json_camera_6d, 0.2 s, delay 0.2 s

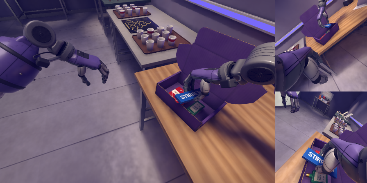R 206 9 456, -8 70 71, -38 -68 62, 35, tips 14 21 124, 21 70 126, 4 71 125, -12 71 122. L -173 -42 494, -1 65 76, -96 22 -20, 47, tips 15 -15 124, 21 -78 126, 4 -78 125, -13 -79 121. Base. Head 0 49. Camera 473, 0 -65 -76
{"right": {"position": [0.206, 0.009, 0.456], "rotation": [-0.921, 0.225, -0.318, -0.382, -0.682, 0.624], "gripper": 0.035, "thumb": [0.014, 0.021, 0.124], "index": [0.021, 0.070, 0.126], "middle": [0.004, 0.071, 0.125], "ring": [-0.012, 0.071, 0.122]}, "left": {"position": [-0.173, -0.042, 0.494], "rotation": [0.292, 0.726, -0.623, -0.956, 0.215, -0.197], "gripper": 0.047, "thumb": [0.015, -0.015, 0.124], "index": [0.021, -0.078, 0.126], "middle": [0.004, -0.078, 0.125], "ring": [-0.013, -0.079, 0.121]}, "base": [0.000, 0.000, 0.000], "head": [0.001, 0.860]}

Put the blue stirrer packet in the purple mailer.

{"right": {"position": [0.201, -0.047, 0.507], "rotation": [-0.994, -0.089, 0.070, 0.113, -0.753, 0.648], "gripper": 0.020, "thumb": [0.016, 0.039, 0.120], "index": [0.020, 0.060, 0.123], "middle": [0.004, 0.066, 0.124], "ring": [-0.012, 0.069, 0.121]}, "left": {"position": [-0.173, -0.042, 0.494], "rotation": [0.292, 0.726, -0.623, -0.957, 0.216, -0.196], "gripper": 0.047, "thumb": [0.015, -0.015, 0.124], "index": [0.021, -0.077, 0.126], "middle": [0.004, -0.078, 0.125], "ring": [-0.013, -0.079, 0.121]}, "base": [0.000, 0.000, 0.000], "head": [0.003, 0.860]}
